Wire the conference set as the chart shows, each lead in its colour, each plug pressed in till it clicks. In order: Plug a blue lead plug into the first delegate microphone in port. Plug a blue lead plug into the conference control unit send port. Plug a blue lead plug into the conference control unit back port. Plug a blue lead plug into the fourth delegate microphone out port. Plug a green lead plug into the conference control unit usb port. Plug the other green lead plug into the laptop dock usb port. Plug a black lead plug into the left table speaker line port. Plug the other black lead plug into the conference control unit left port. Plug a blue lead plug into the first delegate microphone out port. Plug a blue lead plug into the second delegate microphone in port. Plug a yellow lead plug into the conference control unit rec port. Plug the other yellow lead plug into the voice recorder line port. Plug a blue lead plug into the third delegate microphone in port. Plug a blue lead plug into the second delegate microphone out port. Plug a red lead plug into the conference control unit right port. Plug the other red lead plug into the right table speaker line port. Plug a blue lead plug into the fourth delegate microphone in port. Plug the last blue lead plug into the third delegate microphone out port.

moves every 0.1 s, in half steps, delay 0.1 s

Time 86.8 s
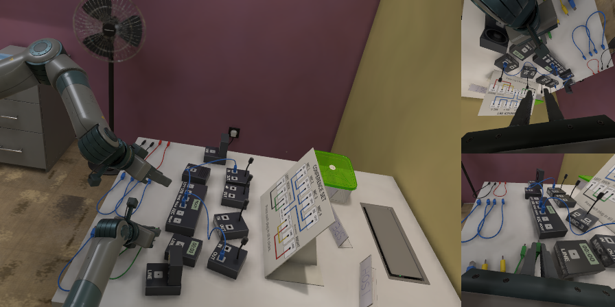C530 R472723495534560573591500458011e433702364 L477664483552566554428500569030e390599510

R508388478497484500500 L438456586
R517416483497472500500 L422480609e424484603
R530446486497464500500 L413512620499496502500e421498606
R539460488499460502500 L412534614499490502500
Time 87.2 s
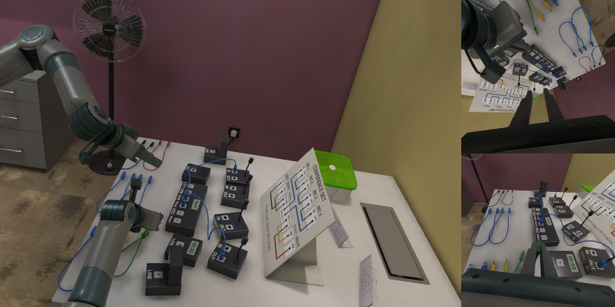C530 R474705491526561575595499468011e440691362 L466658498552566554428500569030e380594523

R546472488499460502500 L419552594499478502500
R550480489502464501500 L429564571500464503500
R553490492503468500500 L443578544502452501500
R556498494503470500500 L458590520504442501500
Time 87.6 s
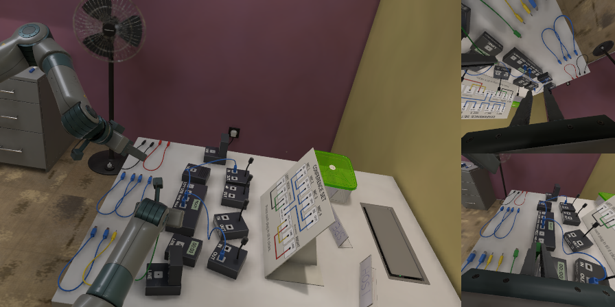C530 R482701489507562578600500491011e445681360 L452667514543567560419500558030e371597536

R562506496504476498500 L476610485507438498500e600572421
R567510497504482498500 L492624452510438498500e617568381
R561518498501488498500 L511626426510450498500e615576364
R555518499 L524618411508466496500e600588367
